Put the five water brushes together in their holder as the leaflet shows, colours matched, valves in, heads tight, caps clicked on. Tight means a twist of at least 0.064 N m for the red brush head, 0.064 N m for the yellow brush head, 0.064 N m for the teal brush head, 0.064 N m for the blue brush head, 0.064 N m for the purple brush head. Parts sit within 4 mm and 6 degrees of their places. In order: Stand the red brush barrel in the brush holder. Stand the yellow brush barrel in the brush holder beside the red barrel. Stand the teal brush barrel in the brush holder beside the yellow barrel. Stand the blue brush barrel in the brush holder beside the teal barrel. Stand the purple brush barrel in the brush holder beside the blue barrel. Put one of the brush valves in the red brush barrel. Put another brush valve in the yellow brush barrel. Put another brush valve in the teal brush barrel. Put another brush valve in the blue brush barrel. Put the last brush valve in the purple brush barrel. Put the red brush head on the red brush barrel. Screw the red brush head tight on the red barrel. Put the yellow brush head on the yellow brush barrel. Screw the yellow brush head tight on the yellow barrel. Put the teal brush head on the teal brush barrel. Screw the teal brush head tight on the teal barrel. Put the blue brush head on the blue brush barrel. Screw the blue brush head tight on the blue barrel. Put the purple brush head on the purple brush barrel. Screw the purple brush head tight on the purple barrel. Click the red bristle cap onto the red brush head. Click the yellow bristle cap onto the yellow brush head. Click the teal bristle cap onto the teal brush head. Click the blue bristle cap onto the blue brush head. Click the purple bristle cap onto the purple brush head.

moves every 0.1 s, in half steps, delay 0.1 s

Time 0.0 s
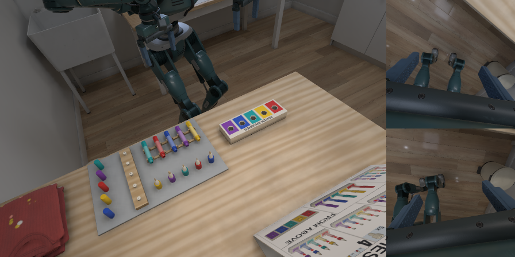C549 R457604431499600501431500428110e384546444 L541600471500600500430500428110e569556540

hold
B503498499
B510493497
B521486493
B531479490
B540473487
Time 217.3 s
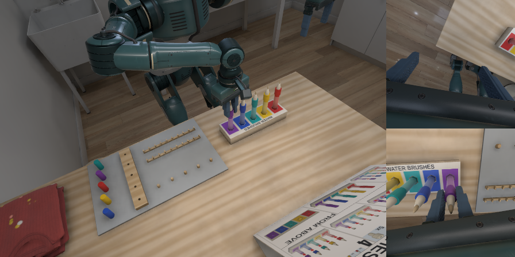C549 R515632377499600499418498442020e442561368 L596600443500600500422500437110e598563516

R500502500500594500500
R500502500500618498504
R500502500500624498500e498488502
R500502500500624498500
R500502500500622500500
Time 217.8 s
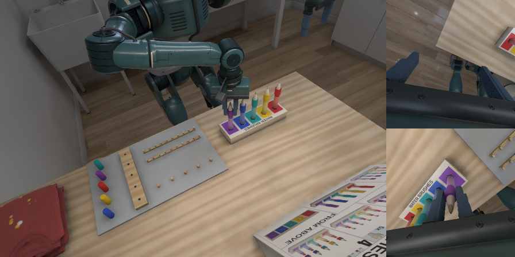C549 R514632377499600499407499537020e443559368 L596600443500600500422500437110e598563516

R500502500500622500500e504486504
R500502500500624498500
R500502500500624498500
R500502500500624500500
R500502498500624500500
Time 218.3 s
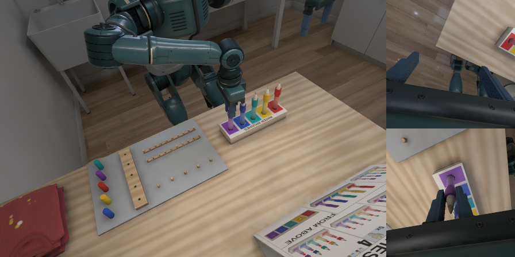C549 R514632377499600500493500600020e443556369 L596600443500600500422500437110e598563516

R500502500498622500500e506484506
R500502500498622500500
R500502500498624500500
R500502498500624500500e506484506
R500502498500622500500
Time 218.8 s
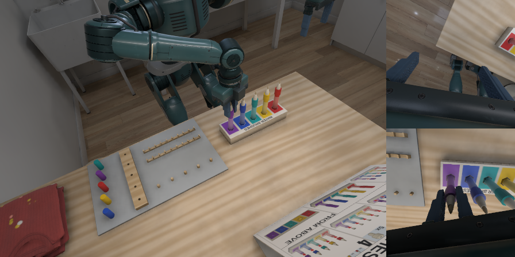C549 R514632377499600499587501550020e444552370 L596600443500600500422500437110e598563516

R500502500500624500500
R500502500498624500500
R500502500498622500500e509476510
R500502500500622500500
R500502500500624500500
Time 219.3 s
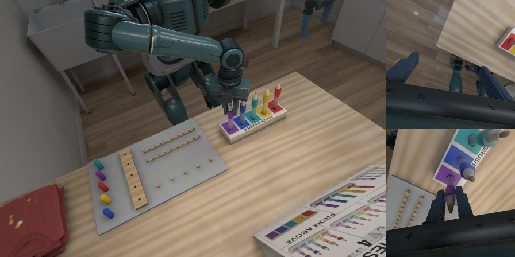C549 R515632377499600499583500444020e446547372 L596600443500600500422500437110e598563516

R500502500500616500500
R500502500500574500500
hold
hold
hold
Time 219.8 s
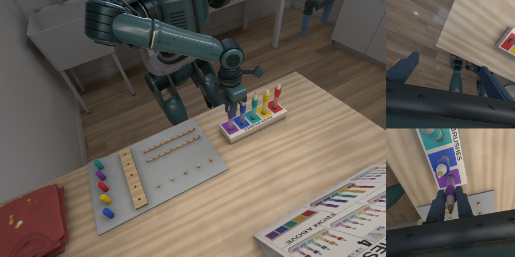C549 R515632377499600499541500409020e447545373 L596600443500600500422500437110e598563516

R500500500500500500510
R500500500500492500500
R500500500500450500500
R500500500500404500500
R500498500500382500500
R500500500500378502500e496514494
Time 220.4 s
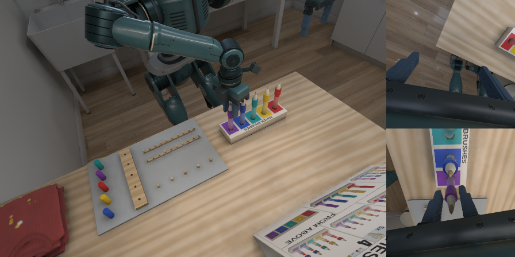C549 R514632377499600499577500436030e445548371 L596600443500600500422500437110e598563516

R500500498500376502500
R500500500500376500500
R498500500500378500500
R500500500500378500500
R500500500500376502500e498512496
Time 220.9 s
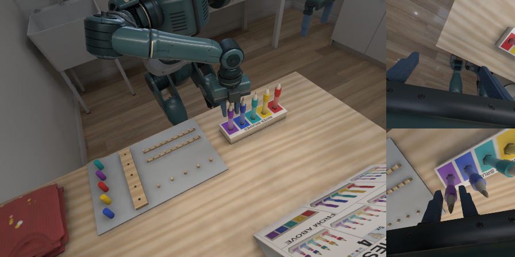C549 R514632377499600499591502541030e444553370 L596600443500600500422500437110e598563516

R500500498500376500500
R500500500500376500500
R500500500500378500500e498512496
R500500500500378502500
R500500500500376502500
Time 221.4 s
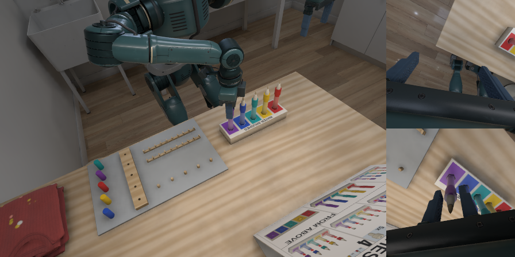C549 R514632377499600499503501600030e443556369 L596600443500600500422500437110e598563516

R500500500502376500500
R500500500502376500500e498508498
R500500500500376502500
R500500500500376500500
R500500500500378500500
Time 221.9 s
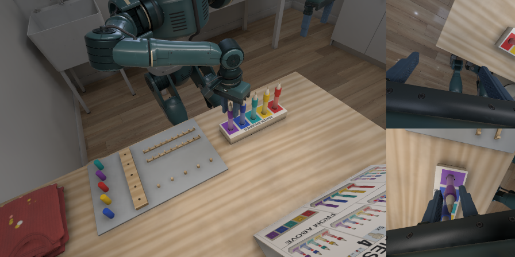C549 R514632377498600499411499546030e442559368 L596600443500600500422500437110e598563516

R500500498500378500500e498506498
R500500500500376502500
R500500500500384502486
R500502500500428500500
R500500500500472500500
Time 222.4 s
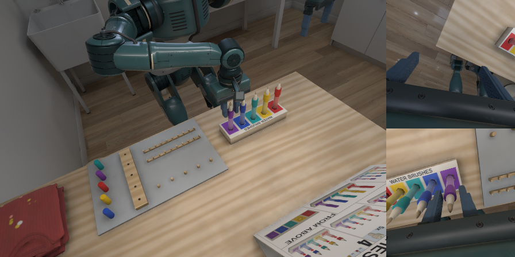C549 R514632377498600499417498445023e442561367 L596600443500600500422500437110e598563516

R500500500
R500500500500500500493
hold
R500500500500508500500
R500500500500550500500
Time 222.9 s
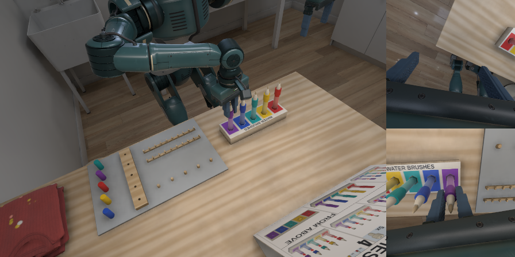C549 R514632377499600499418499442020e442561367 L596600443500600500422500437110e598563516

R500500500500596500500e506486504
R500500500500618500500
R500500500500622500500
R500500500500624500500
R500500500500624498500
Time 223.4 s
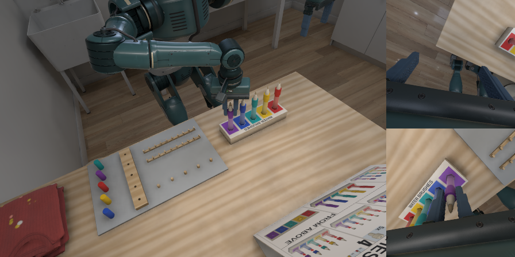C549 R514632377498600500407499537020e443559368 L596600443500600500422500437110e598563516

R500500500498624498500e504486504
R500500500498624500500
R500500500500622500500
R500500498500622498500e502486504
R500500500498624498500
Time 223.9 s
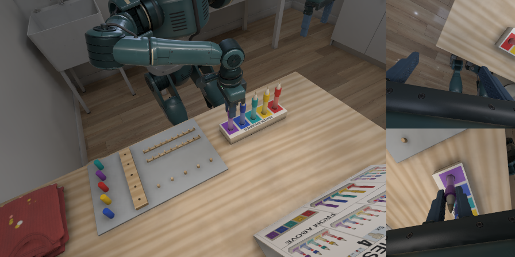C549 R514632377499600500493500600020e443556369 L596600443500600500422500437110e598563516

R500500500498624500500
R500500500498624500500
R500500498500624500500e506484506
R500500500500622500500
R500500500500622500500
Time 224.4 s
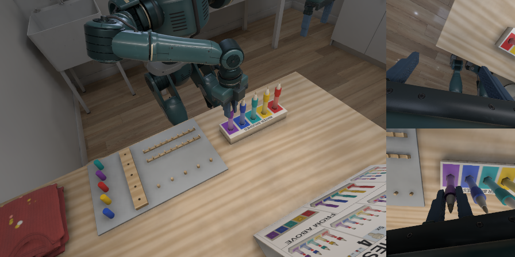C549 R515632377499600500587501550020e444552370 L596600443500600500422500437110e598563516

R500500500498622500500
R500500500498624500500e508480508
R500500500500624500500
R500500500500624500500
R500500500500622500500e510478509
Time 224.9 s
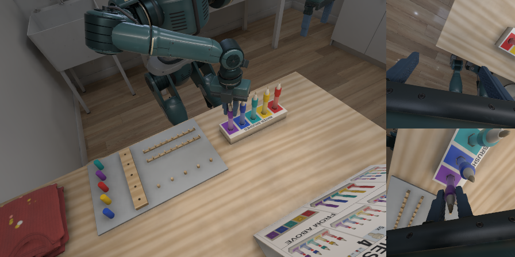C549 R515632377499600499583500444020e446548371 L596600443500600500422500437110e598563516

R500500500500614500500
R500500500500574500500
R498500500500530500500
hold
hold
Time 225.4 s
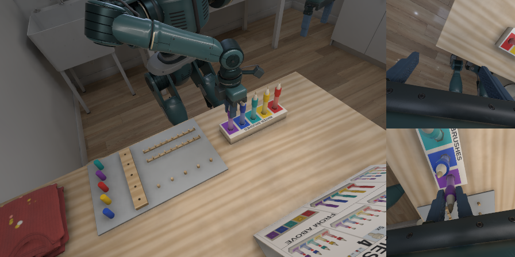C549 R514632377499600499541499409020e447545373 L596600443500600500422500437110e598563516

R500500500500500502510
hold
hold
hold
R500500500500490500500
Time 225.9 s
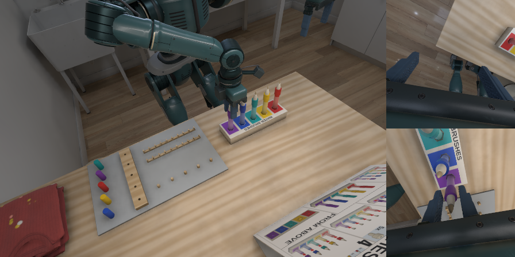C549 R514632377498600499541500409030e447545373 L596600443500600500422500437110e598563516

R500500500500450500500
R500500500500406500500
R500500500500382500500
R500500500500376500500
R500500500500376500500e496516494
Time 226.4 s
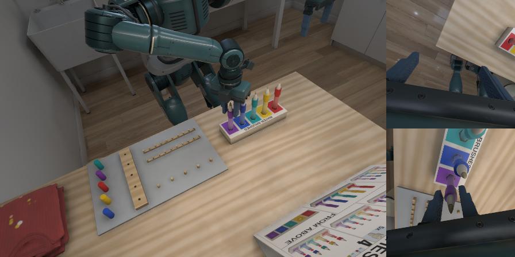C549 R515632377499600499594501465030e445549371 L596600443500600500422500437110e598563516

R500502500500378502500
R500500500500376502500
R500500500500378500500
R500500498500376500500e494510496
R500500500500376500500
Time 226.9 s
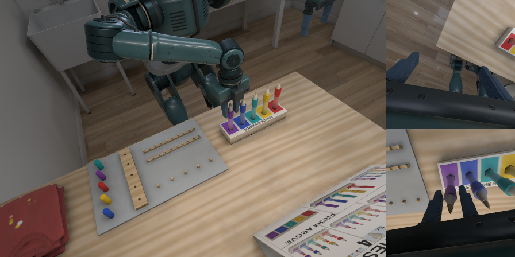C549 R514632377499600499572502569030e444553369 L596600443500600500422500437110e598563516

R500500500500376502500
R498500500500378502500
R500500500500378500500
R500500500502376500500e498508498
R500500500500376500500
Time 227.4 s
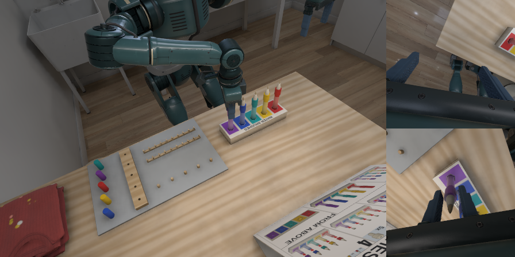C549 R514632377499600499469500595030e443557368 L596600443500600500422500437110e598563516

R500500500500378500500
R500500500500378502500
R500500498500376502500e500508498
R500500500500376500500
R500500500500376500500
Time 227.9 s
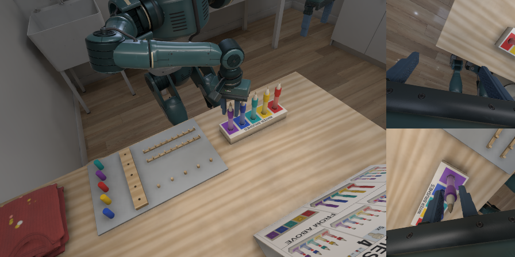C549 R514632377499600499401499514030e442560368 L596600443500600500422500437110e598563516

R500500500500376502500
R500500500500386502486e502502500
R500502500500428502500
R500500500500472500500
R500500500
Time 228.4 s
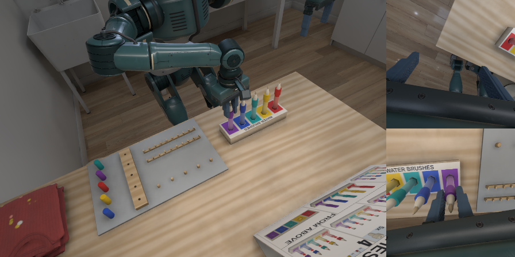C549 R514632377498600499419498441020e442561367 L596600443500600500422500437110e598563516

R500500500500508500500
R500500500500546500493
R500500500500588500504
R500500500500608500500
R500500500500612500500
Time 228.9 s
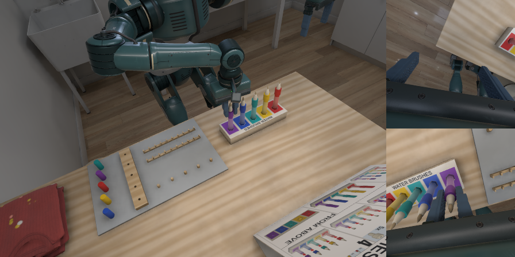C549 R514632377498600499401498489020e442561368 L596600443500600500422500437110e598563516

R500500500500614498500e500490502
R500500500498614498500
R500500500498614500500
R500500500500614500500e504486504
R500500500500614498500
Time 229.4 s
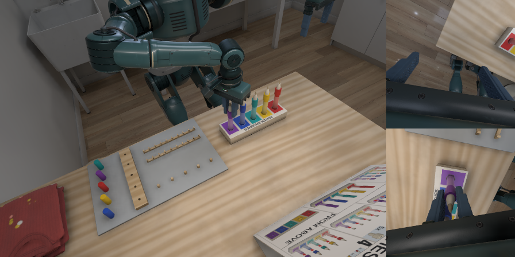C549 R514632377498600499440500580020e443558368 L596600443500600500422500437110e598563516

R500500500500612498500
R500500500500612500500
R500500500500614500500
R500500500498614500500e504486504
R500500500498614500500
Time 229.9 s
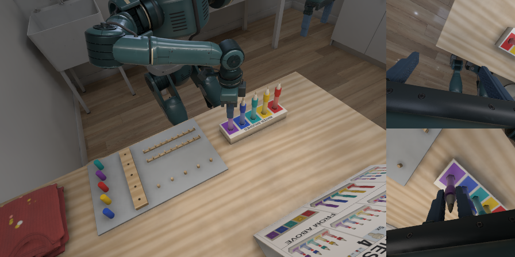C549 R514632377498600499537501593020e443555369 L596600443500600500422500437110e598563516

R500500500500614500500e504482506
R500500500500614500500
R500500500498614500500
R500500500498614500500
R500500500500614500500
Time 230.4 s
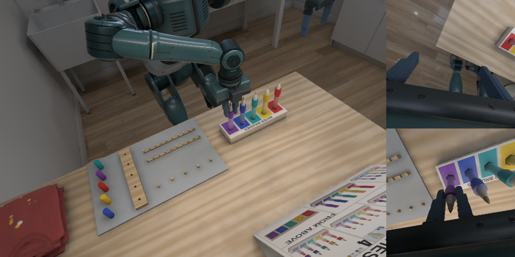C549 R515632377499600499599501516020e445552370 L596600443500600500422500437110e598563516

R500500500500614500500e506480508
R500500500500614500500
R500500500498606500500
R500502500500570500500
R500500500500528500500
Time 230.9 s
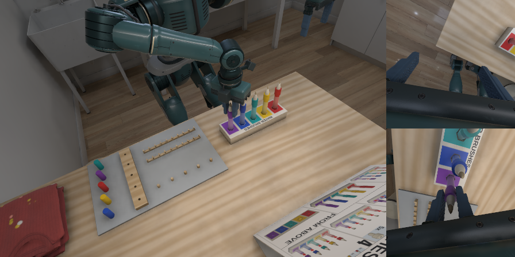C549 R515632377499600499574500433020e446548372 L596600443500600500422500437110e598563516

hold
hold
R498500500500478500500
R498500500500458500500
R500500500500466500500
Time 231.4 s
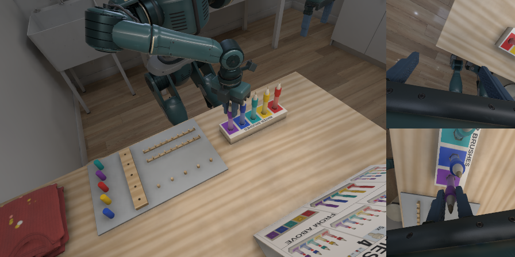C549 R514632377499600499582500443020e445549371 L596600443500600500422500437110e598563516

R500500500500486502513
hold
hold
hold
R500496500500498500500
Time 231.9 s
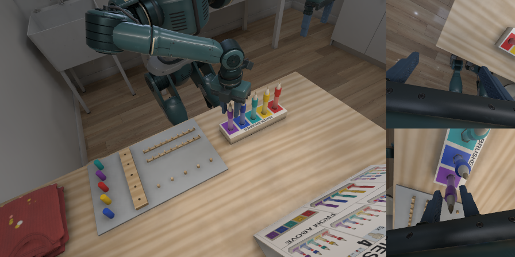C549 R514632377498600499585501448033e446549371 L596600443500600500422500437110e598563516

R500476500500482500500
R500450498500464500500
R496420498500444500500
R492402496500432500497
R475398489500426500500e458468508
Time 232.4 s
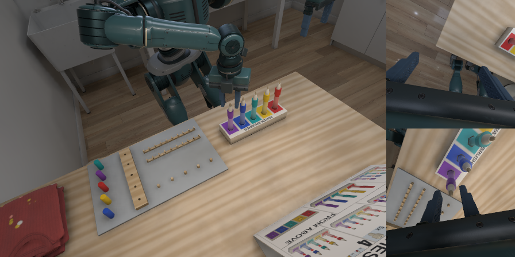C549 R514617377499600499598501483030e441544372 L596600443500600500422500437110e598563516

R457410482500426500500
R432444471500424500500
R414484460500424502500
R406516457500426502500
R404534457500426502500
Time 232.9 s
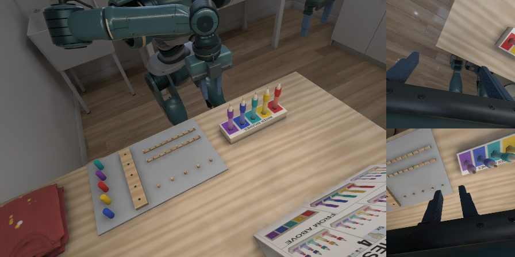C549 R496606369499600499588501548030e421546372 L596600443500600500422500437110e598563516

R404540457500424502500
R406538457500424502500e415542512
R406540457500424502500e419542518
R406538457500424502500e419542524
R406540459500424502500e425542528
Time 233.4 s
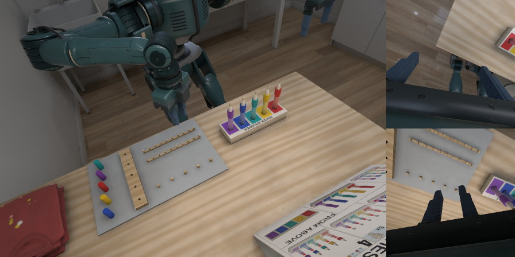C549 R471616357499600500537501593030e398558375 L596600443500600500422500437110e598563516

R406538459500424500500
R406538457500424502500
R406538457500426502500
R406538457500424502500
R404538457500424500500
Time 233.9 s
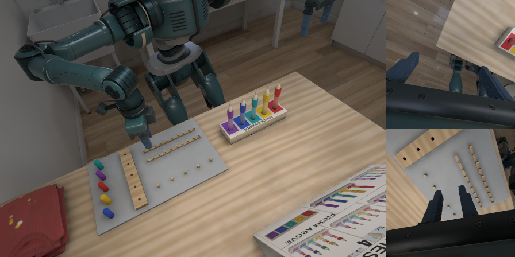C549 R446626346498600500470499595030e381569384 L596600443500600500422500437110e598563516

R406538459500424500500
R406538459500424502500
R406538457500424502500
R406538457500424502500
R408540459500424502500
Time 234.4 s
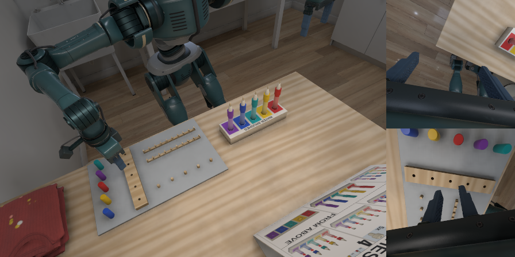C549 R421636335498600501416498555030e373576392 L596600443500600500422500437110e598563516

R416538462500428502500
R436534471500440500500
R459530482498456500500
R480518491498474500500
hold
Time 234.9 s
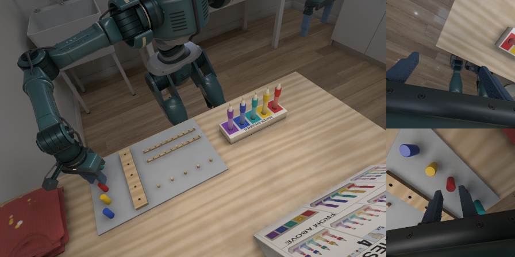C549 R406645329498600500401498511030e372577394 L596600443500600500422500437110e598563516

hold
hold
hold
R502518500
R504538500500500500496
R502546498
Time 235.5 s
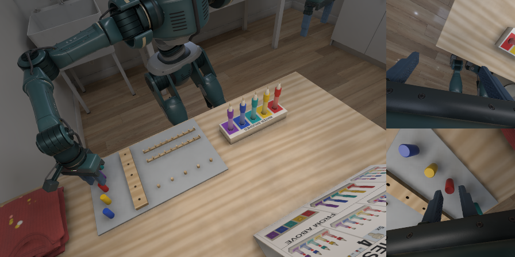C549 R406647328498600500401498510028e372576393 L596600443500600500422500437110e598563516

R500540498
R500522500
hold
R500500500
R500500500500500500484
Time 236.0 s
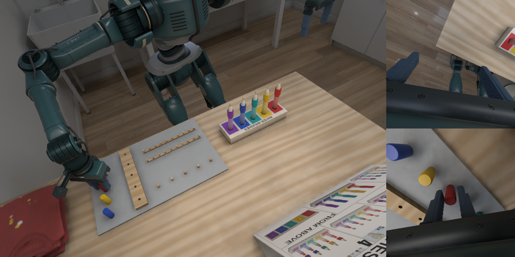C549 R406653328498600500401498510026e373576392 L596600443500600500422500437110e598563516

hold
hold
hold
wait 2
R500474500
R504448504
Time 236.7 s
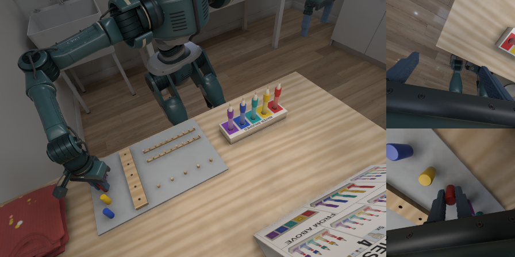C549 R406652328498600500401498510018e373576392 L596600443500600500422500437110e598563516

R531434516500496500500
R562436529500492500500
R586446538502490500500
R596458543502490500500
R600468545502490500500
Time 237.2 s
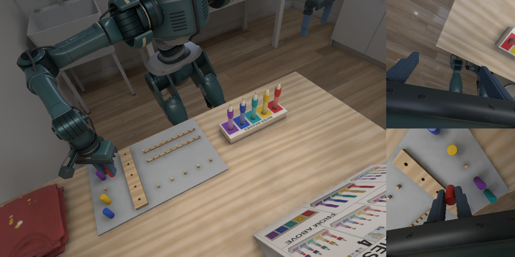C549 R423637336498600500400498504018e374575392 L596600443500600500422500437110e598563516

R600470545500490500500
R600470545500490500500
R601470547500490498500e540474464 Le500502500
R601470547502490498500
R600468545502488498500
